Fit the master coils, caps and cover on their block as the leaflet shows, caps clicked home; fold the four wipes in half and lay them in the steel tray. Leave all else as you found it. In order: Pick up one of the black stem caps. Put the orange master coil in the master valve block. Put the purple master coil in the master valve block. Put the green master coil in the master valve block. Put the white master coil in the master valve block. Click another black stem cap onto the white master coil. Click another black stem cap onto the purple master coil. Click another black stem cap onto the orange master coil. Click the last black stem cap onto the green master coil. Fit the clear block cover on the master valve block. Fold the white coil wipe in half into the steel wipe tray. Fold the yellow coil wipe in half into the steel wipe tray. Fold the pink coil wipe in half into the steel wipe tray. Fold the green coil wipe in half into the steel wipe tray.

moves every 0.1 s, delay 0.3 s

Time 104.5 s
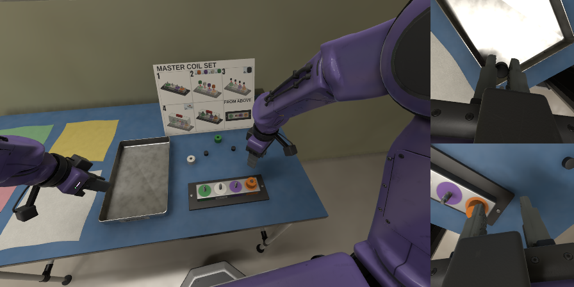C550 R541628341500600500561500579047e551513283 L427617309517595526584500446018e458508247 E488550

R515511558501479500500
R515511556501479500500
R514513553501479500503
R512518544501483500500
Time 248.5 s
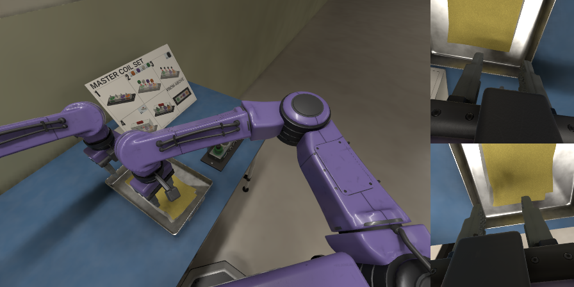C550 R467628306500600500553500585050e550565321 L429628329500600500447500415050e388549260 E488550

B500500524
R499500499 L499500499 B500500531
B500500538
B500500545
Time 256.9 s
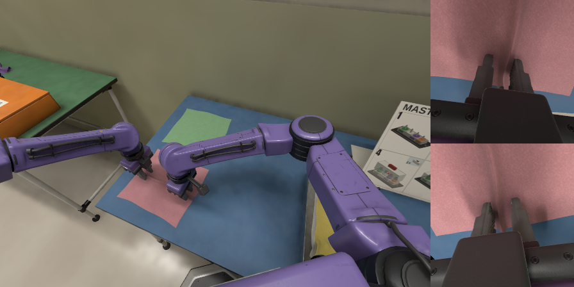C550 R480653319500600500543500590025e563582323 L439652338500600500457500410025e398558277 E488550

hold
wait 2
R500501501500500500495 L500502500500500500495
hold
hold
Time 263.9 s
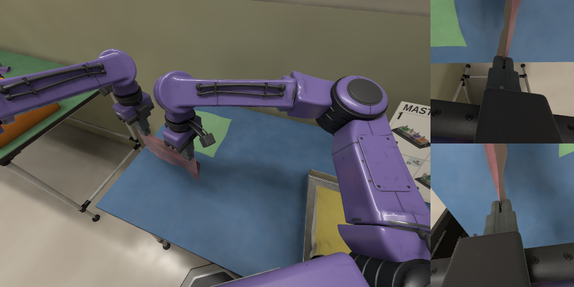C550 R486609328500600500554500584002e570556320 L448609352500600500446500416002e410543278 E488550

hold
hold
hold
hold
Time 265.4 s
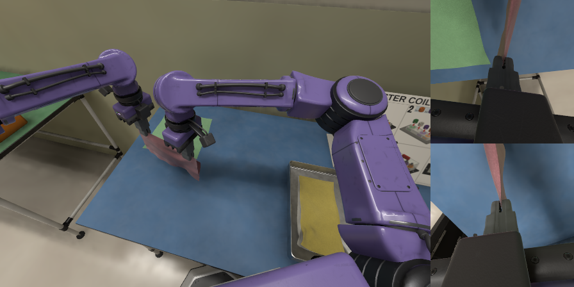C550 R486609328500600500554500584002e570556320 L448609352500600500446500416002e410543278 E488550

R501500500 L501499500 B500500424
B500500420
B500500417
R501500499 L501500500 B500500415
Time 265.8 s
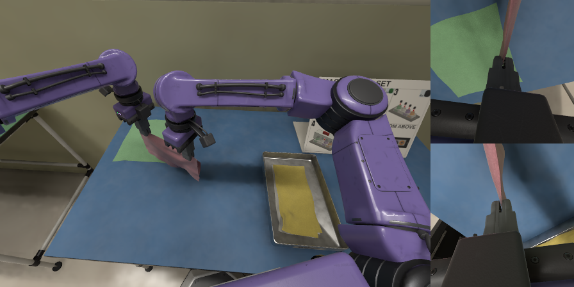C550 R486609328500600500554500584002e570556320 L448609352500600500446500416002e410543278 E488550

B500500414
B500500413
B500500412
B500500413
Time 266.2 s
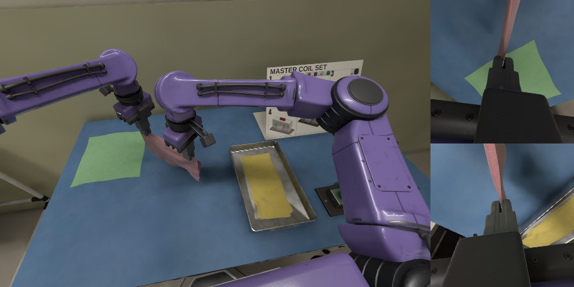C550 R487609328500600500554500584002e570556320 L448609352500600500446500416002e410543278 E488550

B500500415
B500500417
B500500420
B500500424
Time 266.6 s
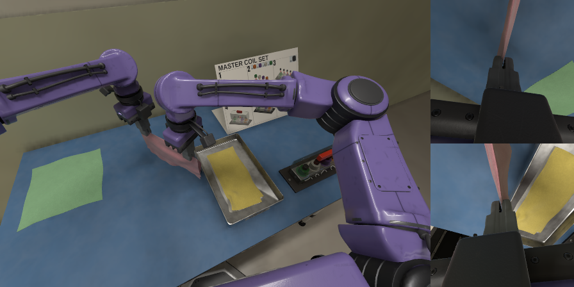C550 R487609328500600500554500584002e570556320 L449609352500600500446500416002e410543278 E488550

B500500429
B500500434
B500500439
B500500445
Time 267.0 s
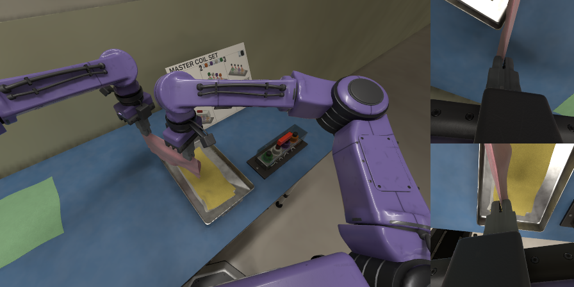C550 R486609328500600500554500584002e570556320 L449609352500600500446500416002e410543278 E488550

B500500452
B500500459
L498500499 B500500466
R499500499 B500500474
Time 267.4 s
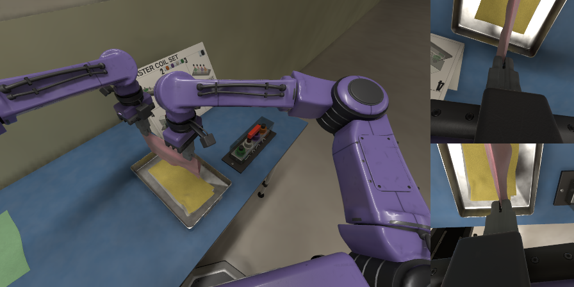C550 R486609328500600500554500584002e570556320 L449609352500600500446500416002e410543278 E488550

B500500482
B500500490
R498499500 L498499500
R499499500
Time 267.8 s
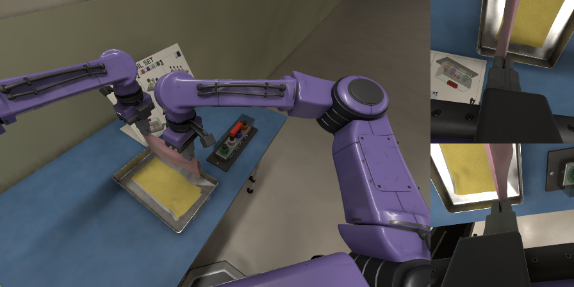C550 R486609328500600500554500584002e570556320 L448609352500600500446500416002e410543278 E488550

hold
hold
hold
hold
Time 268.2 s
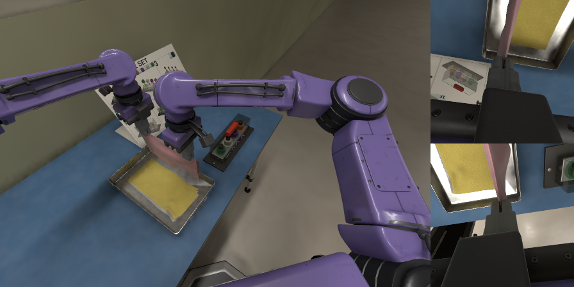C550 R486609328500600500554500584002e570556320 L448609352500600500446500416002e410543278 E488550

hold
hold
hold
hold
R501504501 L501504501
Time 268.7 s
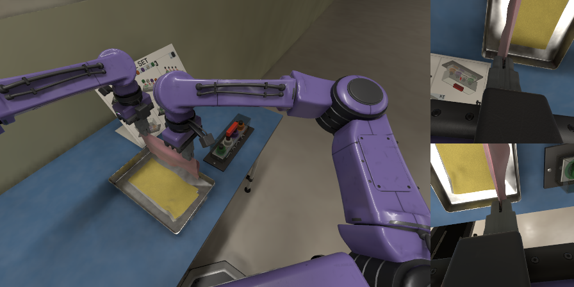C550 R486609328500600500554500584002e570556320 L448609352500600500446500416002e410543278 E488550

R502509501 L503509502
R503516502500501500500 L504516503500501500500
R504521503 L505520504
R503523501500501499500 L503522502501501499500
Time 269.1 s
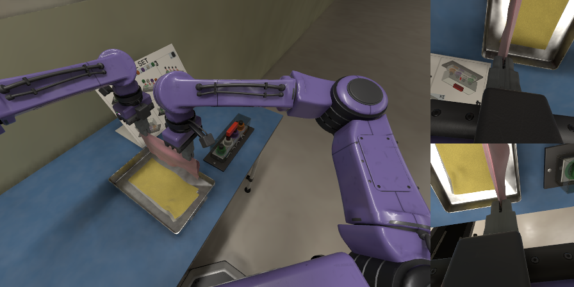C550 R486609328500600500554500584002e570556320 L448610352500600500446500416002e410543278 E488550

R501521499501500499500e499512503 L501521500502501499500
R498519496503500498500 L498519496503501498500
R496517493503500498500 L496517493503501498500
R495516492504500498500 L495516492504500497500
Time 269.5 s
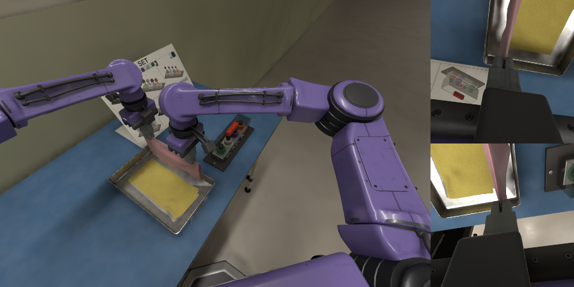C550 R487616329501600500555500584002e570559321 L449616353500600500445500416002e411546280 E488550

R495516492504500497500 L495516492504500497500
R495516491505500497500 L495516492505500497500
R494516490506501496500 L494516491505500496500
R493514489506500496500e484501500 L493515489506500496500
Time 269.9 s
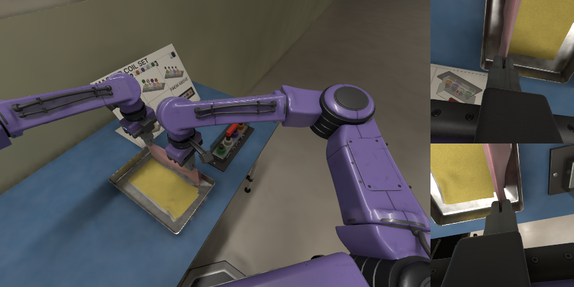C550 R486622327503600504555495584002e569561322 L448622351503600504445505417002e407547279 E488550

R492513488506500496500 L492513487507500495500
R492513487507500496500 L492513487507500495500e475510481
R491514486507500496500 L492513487507500495500
R491514486507500495500 L491514486507500496500
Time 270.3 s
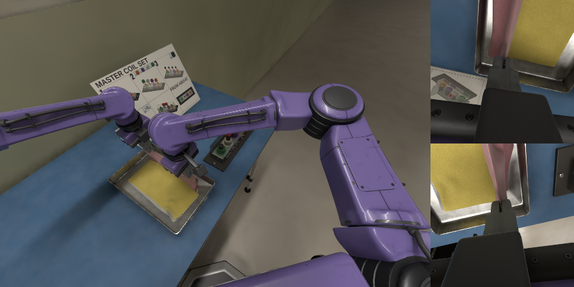C550 R484627324507599510555488583002e564561322 L446627348507599510445512417002e401549275 E488550

R491514486507500495500 L491514486507500496500
R491514486507500495500 L490515486507500496500
R491515486507500496500 L491516485506500495500
R491516486507500496500e475503495 L491516485506500495500
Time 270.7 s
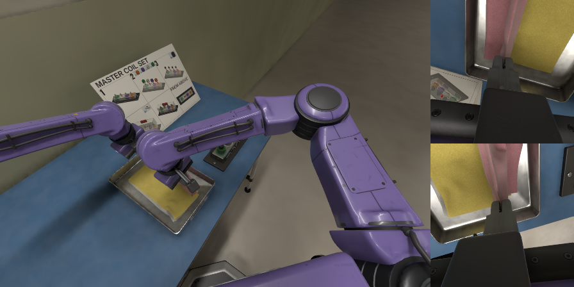C550 R481632319512598518554478582002e557561321 L443632344512598518446522419002e393552268 E488550

R491516486506500496500 L491515486507500495500
R491515486506500496500 L491515487506500496500
R491514487505500497500 L491514487505500497500
R492513487505500497500 L492514487504500497500
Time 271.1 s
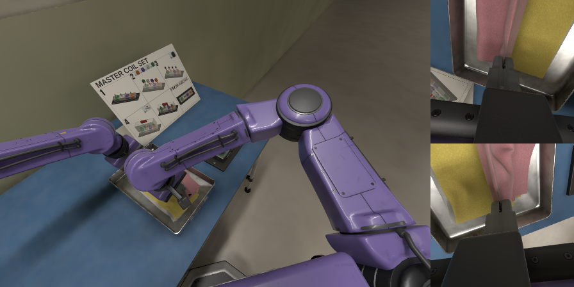C550 R478637315517595526552469579002e548560319 L441637339517595525448531420002e387555261 E488550

R492513487504500497500 L492514487504500497500
R493513488504500497500 L493513488504500497500
R493512489504500498500 L492513489504500498500
R493512489e485507494 L492512489503500498500
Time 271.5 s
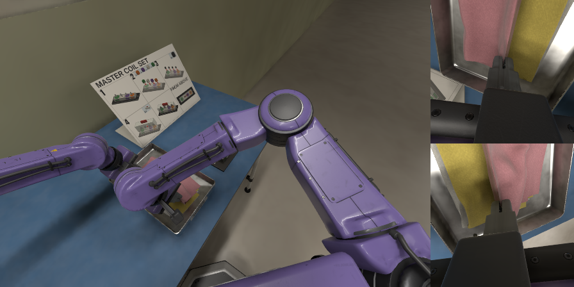C550 R475642310521593531551462577002e540561317 L438642335521593531449537422002e382559254 E488550

R494512489e489508496 L494512490
R495510491e491509497 L495509492
R496507494 L496507494
hold
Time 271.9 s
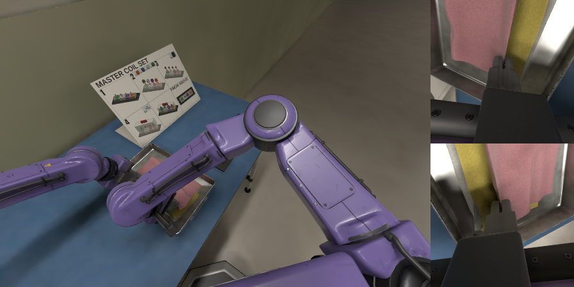C550 R473646306523591535550458576002e533562314 L435646331523591535450542424002e379563249 E488550

L499502498
hold
hold
hold
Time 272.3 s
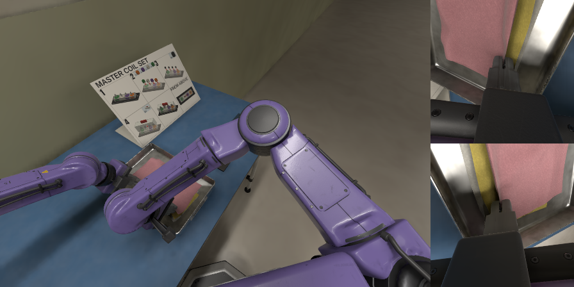C550 R471648304523591535550458576002e530564313 L434648329524591535450542424002e377565246 E488550

R501499500500500500513 L500499500500500500513
L500498500
R500498500
R500498500 L500498500
L500498500
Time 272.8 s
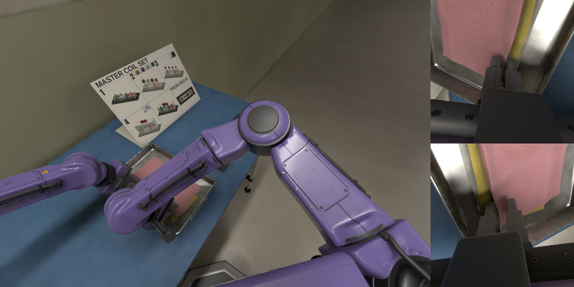C550 R471648304523591535550458576015e530564313 L434648329524591535450542424015e377565246 E488550

R500499500
hold
hold
R500498499 L500498499
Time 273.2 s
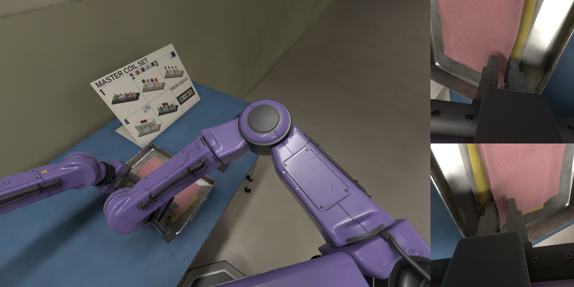C550 R471648304523591535550458576015e530564313 L434648329524591535450542424015e377565246 E488550

R499495498 L499495498
R498491496 L498492497
R497488495 L498489496
R497487496 L497486496
R497486497499500500505 L497485496500500501505
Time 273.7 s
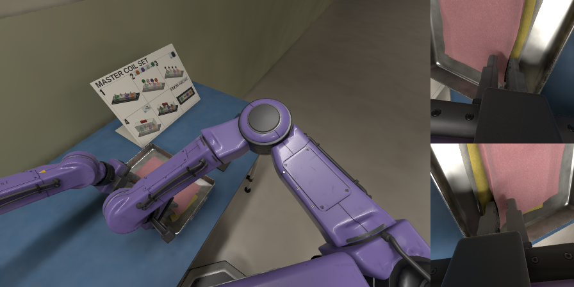C550 R471647304523591535550458576015e530563313 L433647328524591535450542424015e377564245 E488550

R498485499497499501500 L497484497497499502500e500497497
R499484502494498503509 L497484499494498504514
R500483506490496506500e526503514 L497484501489496506500
R502483509486495508509e534509518 L498483502486495508509
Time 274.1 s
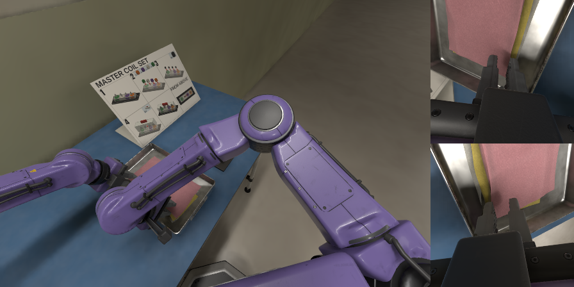C550 R470642303523591535550458576020e530560312 L432642327523591535450542424020e376564242 E488550

R503482511484494509500e539513519 L499482503484495509500
R503481512484494509508e539514517 L498480504484494509508
R503480512484494509500 L498480504484494509500
R502481512485495509504 L497480504484494509504
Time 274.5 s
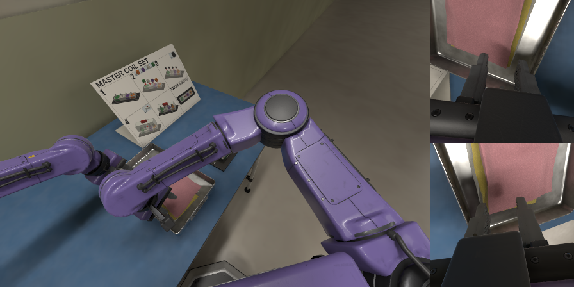C550 R470637304516596525549471582038e537560315 L431637327516596525451529418038e378560246 E488550

R502484510487496508500 L498484503486495508500
R502488508490497506500 L499487502489497506500
R501493504494498504500 L500492501494498504500
hold
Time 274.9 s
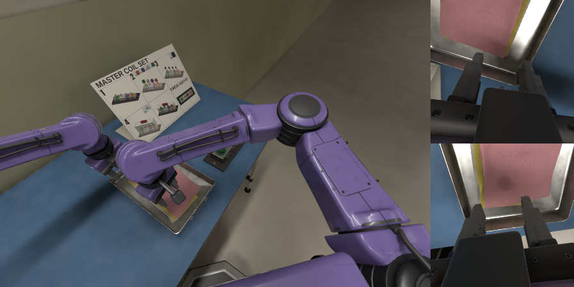C550 R471631308504600507545492589050e549565321 L430631328505600507455509411050e385551255 E488550

R499498500
hold
hold
hold
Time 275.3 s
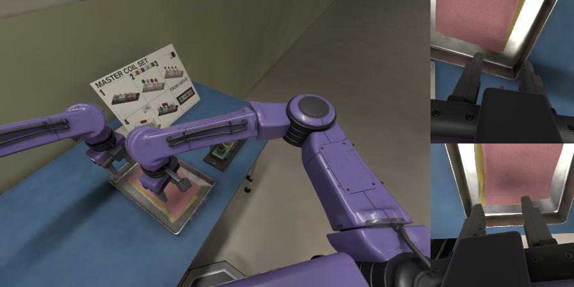C550 R471628310500600500543500590050e554567322 L430628329500600500457500410050e389547260 E488550

hold
hold
B500500504
B500500511
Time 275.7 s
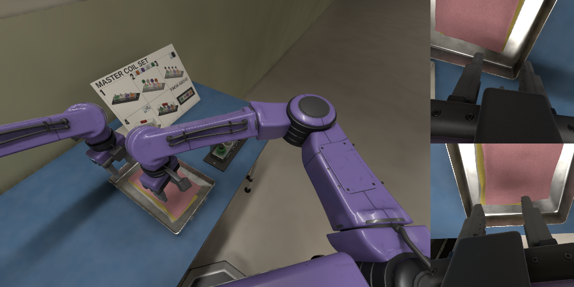C550 R471628310500600500543500590050e554567322 L430628329500600500457500410050e389547260 E488550

B500500520
L499500499 B500500529
R499500499 B500500537
B500500544
R499500499 B500500551
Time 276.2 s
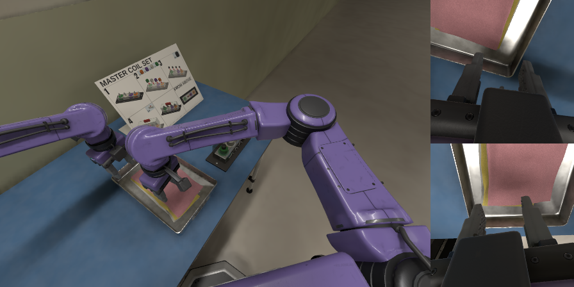C550 R471628310500600500543500590050e554567322 L430628329500600500457500410050e389547260 E488550

B500500558
R499500499500499500500 L499500499 B500500564
B500500570
B500500575
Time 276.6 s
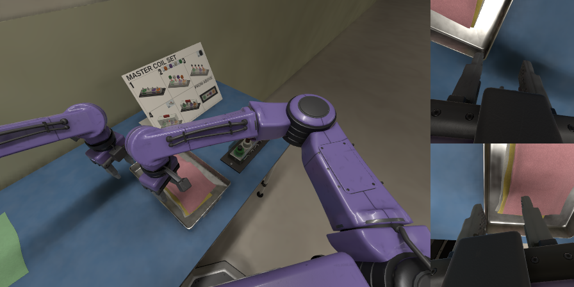C550 R471628310500600500543500590050e554567322 L430628329500600500457500410050e389547260 E488550

B500500579
B500500581
B500500584
B500500586
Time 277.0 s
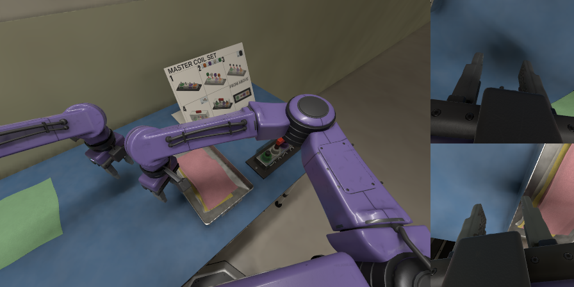C550 R471628310500600500542500591050e554567322 L430628328500600500457500410050e389547260 E488550

B500500587
B500500586
B500500586
B500500584
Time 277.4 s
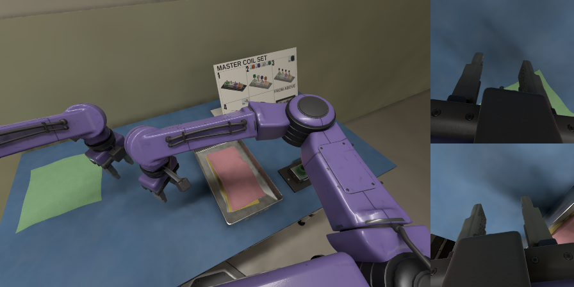C550 R471628310500600500542500591050e554567322 L430628328500600500457500410050e389547259 E488550

B500500582
B500500578
B500500574
B500500569
